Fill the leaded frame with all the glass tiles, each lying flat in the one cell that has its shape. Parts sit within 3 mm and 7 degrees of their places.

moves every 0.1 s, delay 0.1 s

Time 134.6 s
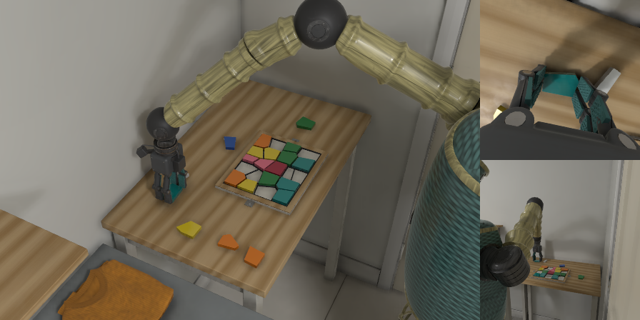C541 R444788546501600500549500587060e538655538

R507478502500497500500
R514482504500494500500
R522485509500491500500
R529489512500488500500
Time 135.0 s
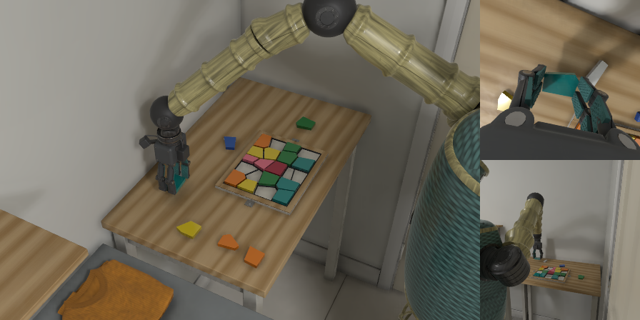C541 R448779548500600500543500590060e542648539

R536492513500485500500
R542495515500482499500
R547498517500480499500
R550499519500478500500
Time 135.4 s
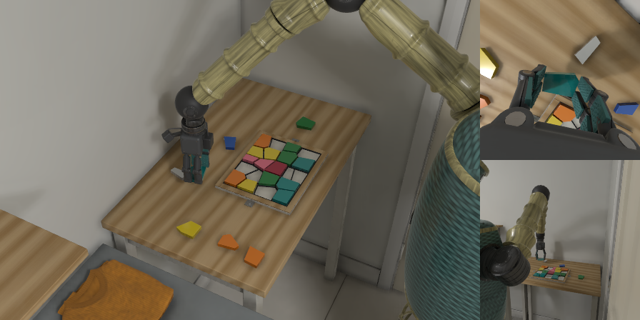C541 R465777554500600500519500598060e552638547

R554500521500477500500
R556500521500476499500e537483536
R558500522500475499500
R558500522500475499500
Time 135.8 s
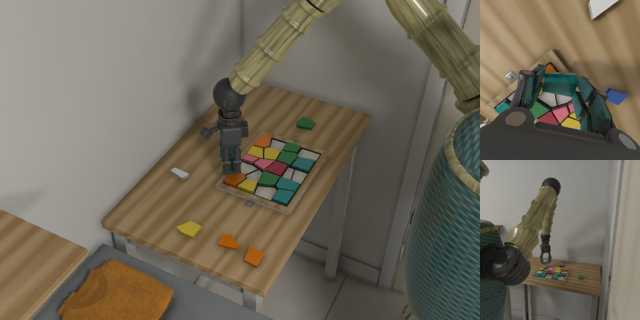C541 R489777563500600500483500598060e567629561

R558499521500475499500
R557499520500476499500
R555501521500477499500
R552503520500478499500
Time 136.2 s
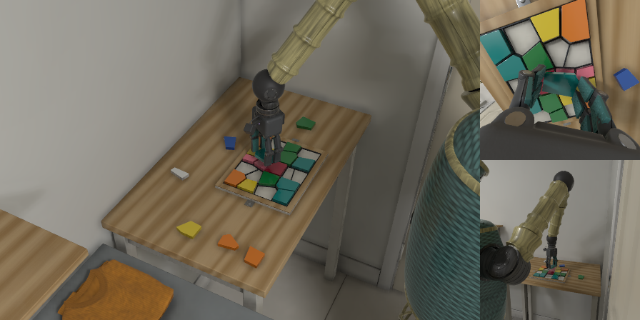C541 R515777573500600500447500585060e585623575

R547505518500480499500
R543506516500481499500e534501523
R538507514500484499500e529503520
R532506512501486499500e524502516
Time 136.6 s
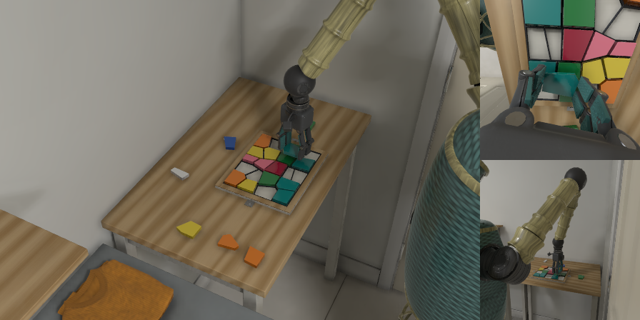C541 R536779580500600499424500565060e602622587

R524505509501490499500e518502511
R516503506500493500500e512501507
R508501503e506500503
R502500501
